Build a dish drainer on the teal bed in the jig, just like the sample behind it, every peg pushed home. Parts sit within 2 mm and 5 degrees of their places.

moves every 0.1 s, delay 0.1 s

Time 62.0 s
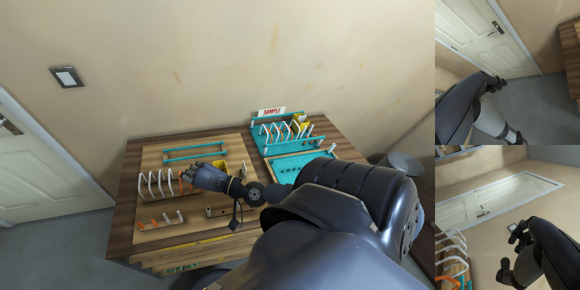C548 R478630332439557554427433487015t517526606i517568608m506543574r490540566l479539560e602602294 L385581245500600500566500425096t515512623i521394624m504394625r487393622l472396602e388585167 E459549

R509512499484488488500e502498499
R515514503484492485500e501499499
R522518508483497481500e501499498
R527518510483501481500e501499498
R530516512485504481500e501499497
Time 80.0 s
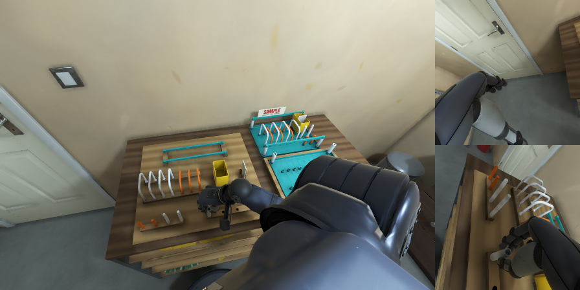C548 R493669319500600500405500532009t515532625i524557626m506556626r490540566l479539559e586620275 L385581245500600500566500425096t515512623i521394624m504394625r487393622l472396602e388585167 E459549

Ri499497499r500500497
Rt501505499m500498499
hold
hold
Rt501503499i500498499r500499500l500500499
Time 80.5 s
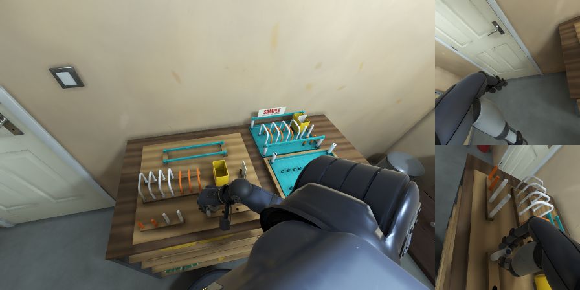C548 R493669319500600500405500532009t514533625i524557626m506558625r490540563l479539557e586620275 L385581245500600500566500425096t515512623i521394624m504394625r487393622l472396602e388585167 E459549

hold
hold
Rr500499500
Rm500499500
hold
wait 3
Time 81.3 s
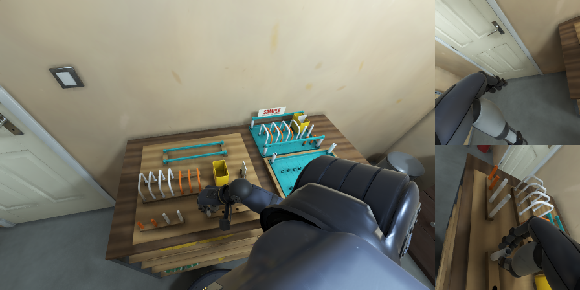C548 R493669319500600500405500532009t514533625i525557626m506558626r490539563l479539556e586620275 L385581245500600500566500425096t515512623i521394624m504394625r487393622l472396602e388585167 E459549

R500495500
R500489500
R501478501
R502468505e501499508
R508462518499502500500
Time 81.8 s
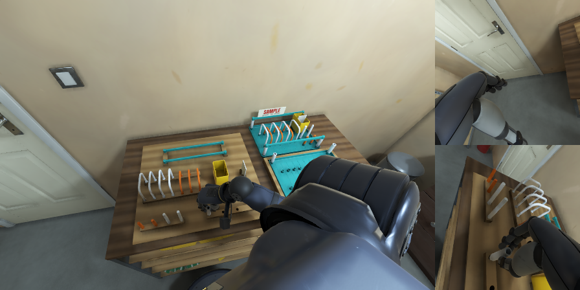C548 R493663320500600500405500532009t514533625i525557626m506558626r490538563l479539556e586620277 L385581245500600500566500425096t515512623i521394624m504394625r487393622l472396602e388585167 E459549

R515460532499505500500
R526462549500507500500
R535468559500509499500e514484529
R541479559500511500500e513485519
R544490552500512500500e514487508
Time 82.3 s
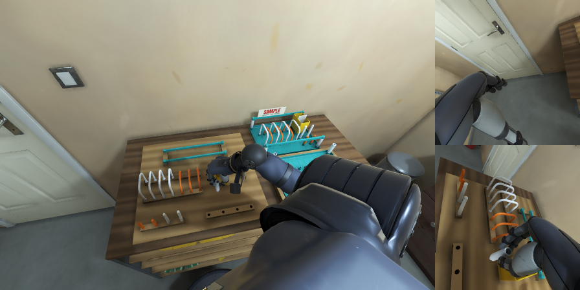C548 R503645339500600500409500541009t514533625i525557626m506558626r490538563l479539556e591615289 L385581245500600500566500425096t515512623i521394624m504394625r487393622l472396602e388585167 E459549

R547496541500511500500e514488498
R548497532500511499500
R549498521500512499500
R551498511501512499500
R553498500501511500500
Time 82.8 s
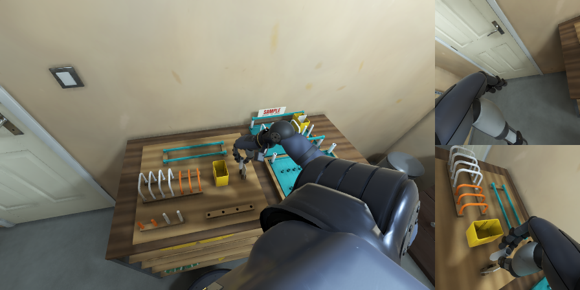C548 R528641359500600499419500559009t514533625i525557626m506558626r490538563l479539556e598609287 L385581245500600500566500425096t515512623i521394624m504394625r487393622l472396602e388585167 E459549

R554498490500511500500
R555499478500511499500
R556502469500511499500
R557512460500511499500e491493431
R556523454500511499500e474502429
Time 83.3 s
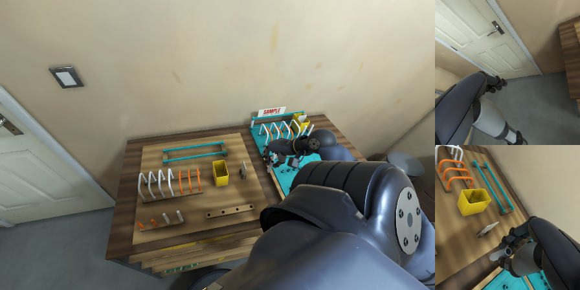C548 R560641350500600500435500576009t514533625i525557626m506558626r490538563l479539556e602603255 L385581245500600500566500425096t515512623i521394624m504394625r487393622l472396602e388585167 E459549

R546534456500509500500e470503440
R533537464499506500500e477499458
R519529479
R508518492500501499500
R502509499
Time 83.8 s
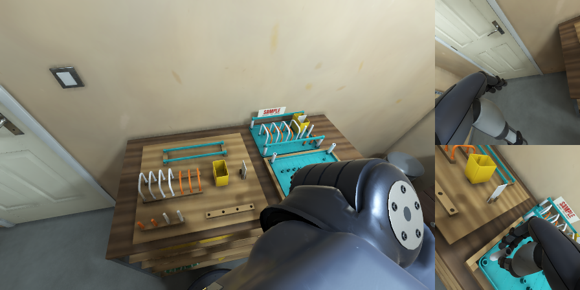C548 R579656333500600500444500583009t514533625i525557626m506558626r490538563l479539556e592603236 L385581245500600500566500425096t515512623i521394624m504394625r487393622l472396602e388585167 E459549

hold
hold
hold
R499503498
R498506497501500500500
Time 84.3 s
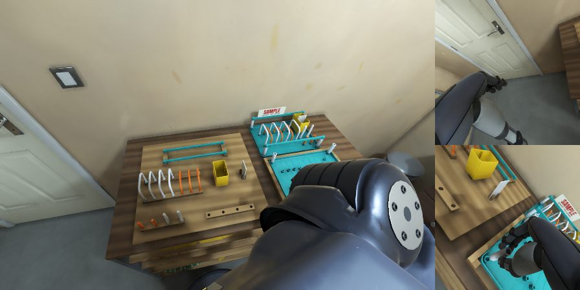C548 R579658332500600500444500583009t514533625i525557626m506558626r490538563l479539556e591603235 L385581245500600500566500425096t515512623i521394624m504394625r487393622l472396602e388585167 E459549

R499507498
R500507499
R500507500
R500507500
R500507500
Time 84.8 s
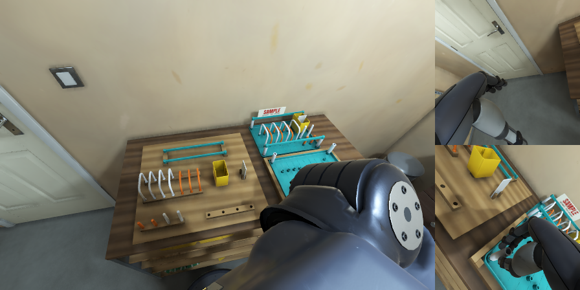C548 R579662331500600501445499583009t514533625i525557626m506558626r490538563l479539556e590604234 L385581245500600500566500425096t515512623i521394624m504394625r487393622l472396602e388585167 E459549

R500506500
R500505500
R500504500
hold
hold
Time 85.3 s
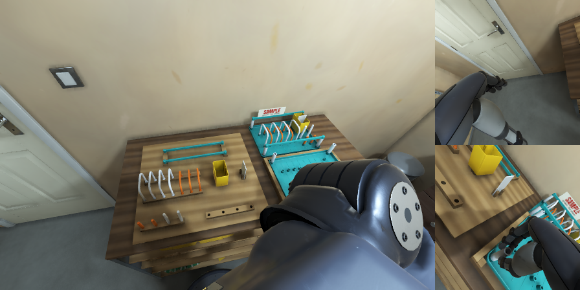C548 R579665331500600501444499583009t514533625i525557626m506558626r490538563l479539556e589605235 L385581245500600500566500425096t515512623i521394624m504394625r487393622l472396602e388585167 E459549

Rt501502500r500499500
Rt500501500i500499500m500499500r500499500
Rt500499500i500501500m500501500r500501500
Rt500498500i500503500m500503500r500501500
Rt500497500i500504500m500504500
Rt500496500i500505500m500505500
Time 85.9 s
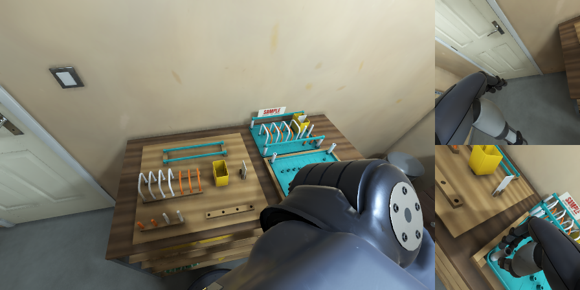C548 R579665331500600501444499583013t514531625i525559626m506559626r490539563l479539556e589605235 L385581245500600500566500425096t515512623i521394624m504394625r487393622l472396602e388585167 E459549

Rt500493500i500510500m500508500r500501501l500500502
Rt501496500i499507500
R500500500r500500502
Rr500500502l500500502
Ri500500499
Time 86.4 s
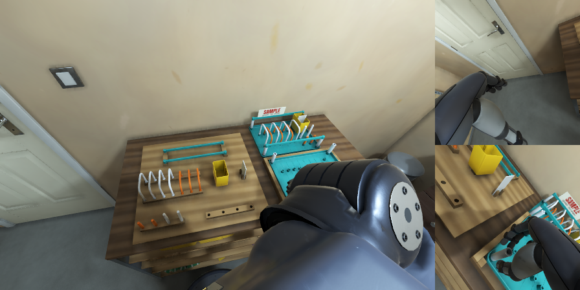C548 R579665331500600501444499583027t515525625i524568626m506568626r491539565l478539559e589605234 L385581245500600500566500425096t515512623i521394624m504394625r487393622l472396602e388585167 E459549

Rr499501501
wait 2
R500494500t500504499i500497500m500497499
R500487500t501508498m500496499l501500499
R498479502t500503500m500497500l501500500
R494475504t500507498i499498499m500497499l501500499
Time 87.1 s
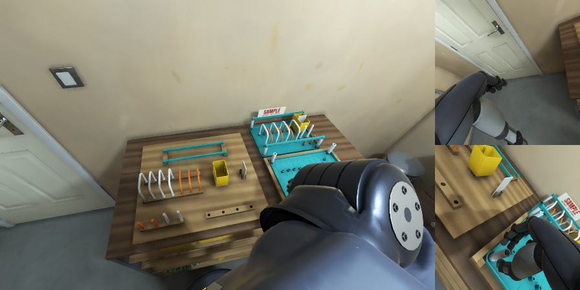C548 R579663331500600501445499583022t515529624i524566625m506566625r490540566l478539560e589604234 L385581245500600500566500425096t515512623i521394624m504394625r487393622l472396602e388585167 E459549

R482481511500499501500t501514496i499493498m500493497r500500497l500500498
R469491519500498501500t500498500i500500501m500501500r501500500l500500501
R453498527499497500500m500502501r500500501l500500501e495524531
R442499531499496500500i501503501m500504502e495526540
R437498531500496500500i500501500e498522545
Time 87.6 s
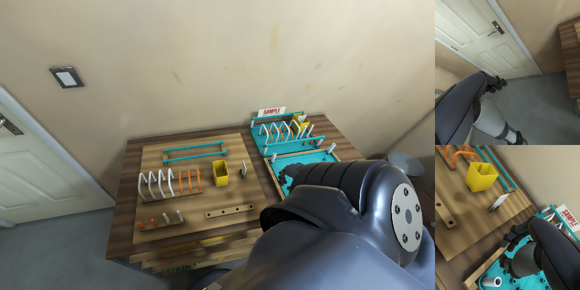C548 R566655339500600501442499582015t516533623i523563626m506563624r490540565l479539559e591608242 L385581245500600500566500425096t515512623i521394624m504394625r487393622l472396602e388585167 E459549

R436498527500495500500e494521546
R436498521500495500500
R437497517501496500500
R437497513501496500500
R438498509500495501500
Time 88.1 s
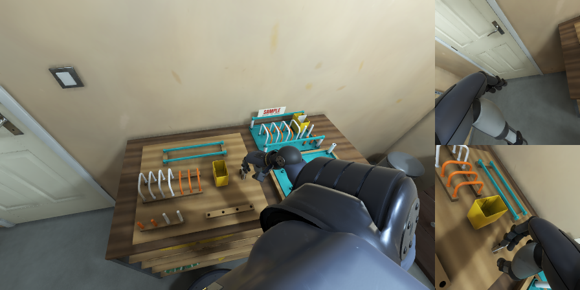C548 R532654352500600500436500577020t515529624i524564625m506564625r490540566l479539560e584621265 L385581245500600500566500425096t515512623i521394624m504394625r487393622l472396602e388585167 E459549

R439498504500495501500
R440498499500496500500
R441498494500496500500e460514516
R442498490500495501500e459512512
R442497486500495501500e466508512
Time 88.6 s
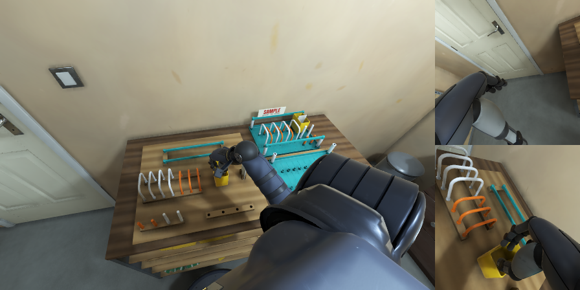C548 R499653353500600500430500571020t515529624i524564625m506564625r490540566l479539560e566630279 L385581245500600500566500425096t515512623i521394624m504394625r487393622l472396602e388585167 E459549

R442497482500496500500e474504516
R444498477500496500500e480501520
R445498472500495501500e479501517
R446498468500495501500e477500516
R446497463499496501500e476498518
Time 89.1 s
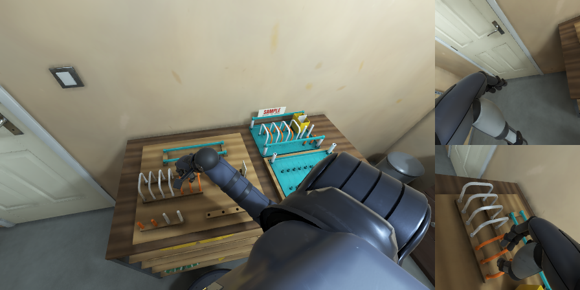C548 R469652343500600500424500565020t515529624i524564625m506564625r490540566l479539560e551632288 L385581245500600500566500425096t515512623i521394624m504394625r487393622l472396602e388585167 E459549

R446498458499496501500e475496520
R447498455500495501500e473494524
R450500452500495500500e470492527
R455504452499496500500e469490527
R465515460499497501500e475492515
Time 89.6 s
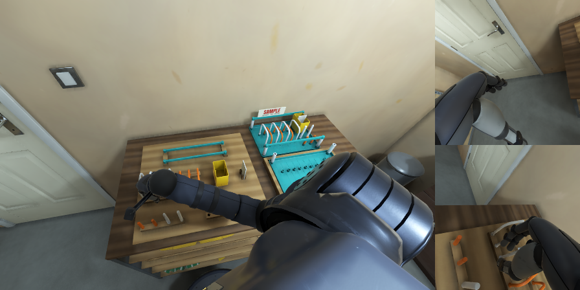C548 R440651320500600500419500558020t515529624i524564625m506564625r490540566l479539560e536630300 L385581245500600500566500425096t515512623i521394624m504394625r487393622l472396602e388585167 E459549

R475525470500498501500e484498498
R487524482
R495517492499499500500
R500509498
hold
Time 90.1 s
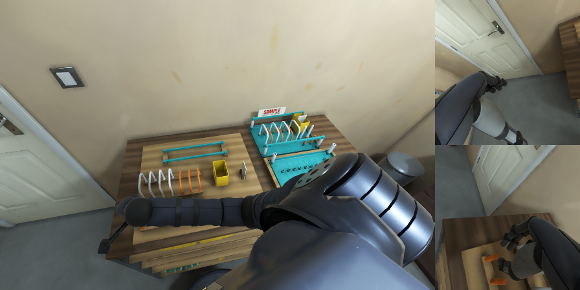C548 R428661307500600500417500556020t515529624i524564625m506564625r490540566l479539560e528628301 L385581245500600500566500425096t515512623i521394624m504394625r487393622l472396602e388585167 E459549

hold
hold
R500503500
R500508500
R500516501
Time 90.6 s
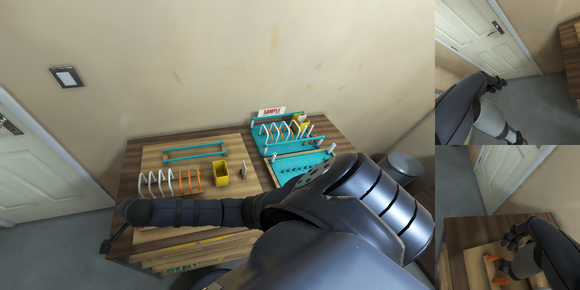C548 R429663307500600499417500556020t515529624i524564625m506564625r490540566l479539560e529629301 L385581245500600500566500425096t515512623i521394624m504394625r487393622l472396602e388585167 E459549

R500520501501500501500
R500517501
R500512500
hold
hold
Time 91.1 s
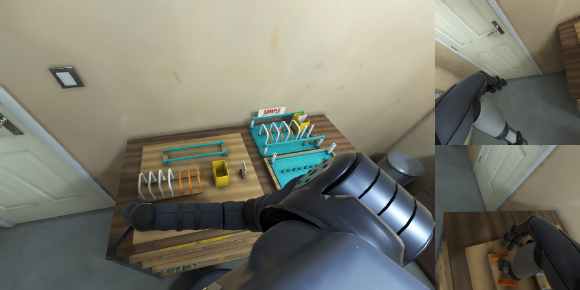C548 R428670307499600500417499555020t515529624i524564625m506564625r490540566l479539560e530629299 L385581245500600500566500425096t515512623i521394624m504394625r487393622l472396602e388585167 E459549

hold
R501500500t500504500i500495500m500495500
hold
Ri500494500m500495500
Rt500503501i500494500m500495500
